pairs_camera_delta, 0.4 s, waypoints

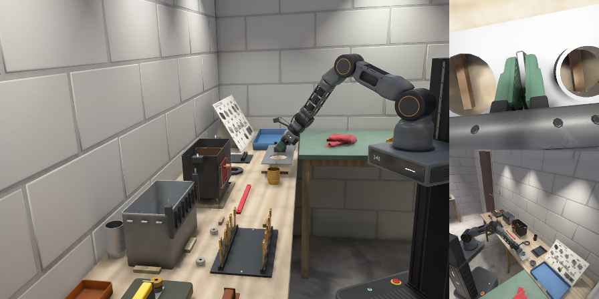R 269 -10 1928, -59 73 34, 22 -27 94, 8. Base. Camera 594, -4 -97 -26

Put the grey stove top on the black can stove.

position x=+64 y=-120 z=-67 rotation rx=+0.2 ry=+6.6 rz=+2.2 grip=-7 | base forward=+0 left=+0 turn_left=+0.0
